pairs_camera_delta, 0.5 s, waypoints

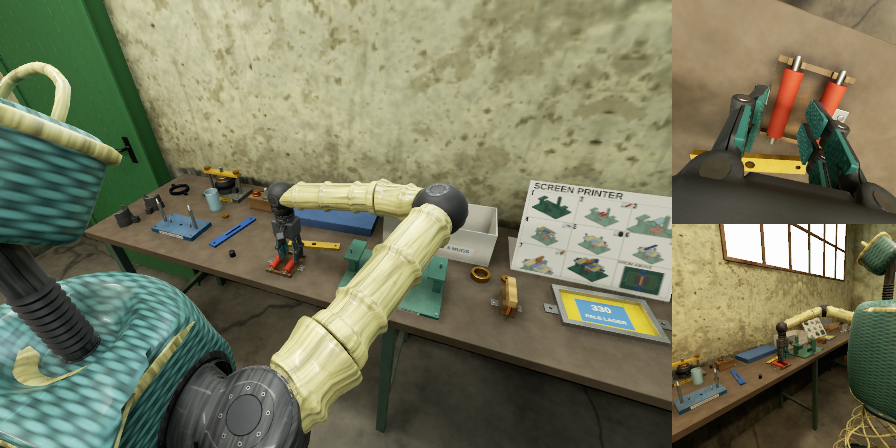R -157 102 1088, 4 82 57, -92 -18 33, 46. Base. Camera 762, -4 -82 -57

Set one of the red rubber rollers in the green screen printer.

position x=+2 y=+28 z=+20 rotation rx=+0.2 ry=-0.6 rz=+0.3 | base forward=+0 left=+0 turn_left=+0.0
